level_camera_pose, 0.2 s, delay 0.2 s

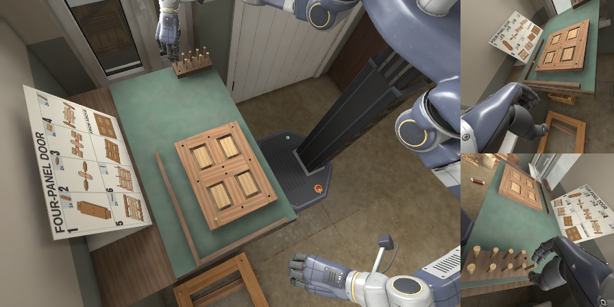R -148 726 710, 0 100 0, -8 0 -100, 21, tips 15 29 125, 24 65 125, 6 65 125, -10 40 66, -21 39 59. L 256 682 -22, 0 100 0, 94 0 -34, 45, tips 14 -17 125, 21 -78 126, 4 -77 126, -13 -78 122, -28 -80 109. Base. Camera 825, 7 92 39, 100 -8 0
R463682428500600500492500400021t500500500i500500500m500500500r500500500l500500500 L564671245500600500594500466045t500500500i500500500m500500500r500500500l500500500 B500500500

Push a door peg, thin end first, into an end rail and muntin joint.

R463684427500600500492500400021t500499499 Lr500499500
